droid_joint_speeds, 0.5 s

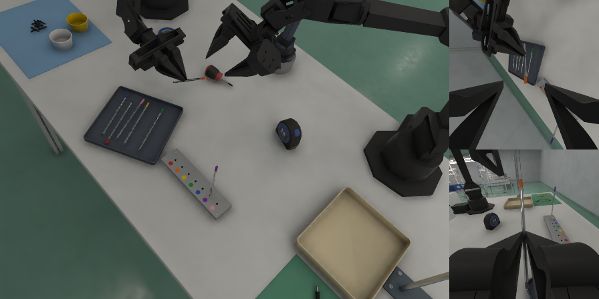R joints 35 15 118 104 50 51, 368 -75 141, 7 95 -30, 100 -9 -4, 4. L joints 60 11 82 -8 49 93, 353 14 235, 40 -47 -78, -36 70 -61, 55. Camera 785 295 713, -48 -25 -84, -63 77 14

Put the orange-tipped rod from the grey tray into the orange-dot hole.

[0.00, 0.00, 0.00, 0.00, 0.00, 0.00, 1.00, 0.00, 0.12, 0.07, -0.09, -0.22, 0.13, 0.63]
